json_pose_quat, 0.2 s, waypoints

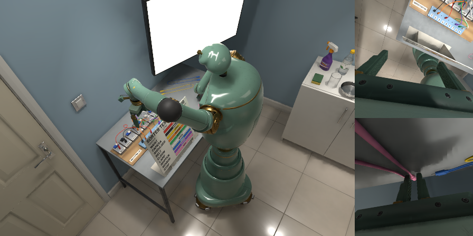R 326 -519 19, 9 -82 -57, 99 11 1, 13. L 378 288 500, 0 0 -100, 0 -100 0, 110. Base. Camera -207 951 1487, 32 -56 -77, -91 -39 -10
{"right": {"position": [0.326, -0.519, 0.019], "rotation": [0.347, 0.594, 0.657, -0.308], "gripper": 0.013}, "left": {"position": [0.378, 0.288, 0.500], "rotation": [0.000, -1.000, 0.000, 0.001], "gripper": 0.110}, "base": [0.000, 0.000, 0.000]}

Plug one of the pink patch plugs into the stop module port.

{"right": {"position": [0.325, -0.520, 0.017], "gripper": 0.022}}
